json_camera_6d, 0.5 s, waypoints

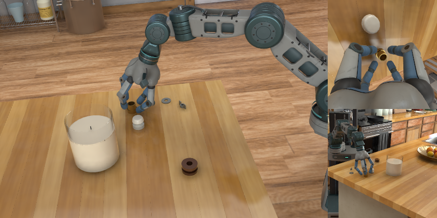R -98 -23 1217, -32 77 55, -67 -59 44, 46, tips 0 -32 158, 32 0 158, 0 32 158, -32 0 158. Camera 720, -6 -81 -58
{"arm": {"position": [-0.098, -0.023, 1.217], "rotation": [-0.666, 0.231, -0.709, -0.674, -0.593, 0.440], "gripper": 0.046, "thumb": [0.000, -0.032, 0.158], "index": [0.032, 0.000, 0.158], "middle": [0.000, 0.032, 0.158], "ring": [-0.032, 0.000, 0.158]}}

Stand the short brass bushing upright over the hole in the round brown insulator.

{"arm": {"position": [-0.101, -0.015, 1.221], "rotation": [-0.662, 0.231, -0.713, -0.675, -0.597, 0.434], "gripper": 0.007, "thumb": [0.000, -0.017, 0.157], "index": [0.016, 0.000, 0.156], "middle": [0.000, 0.015, 0.156], "ring": [-0.018, 0.000, 0.156]}}
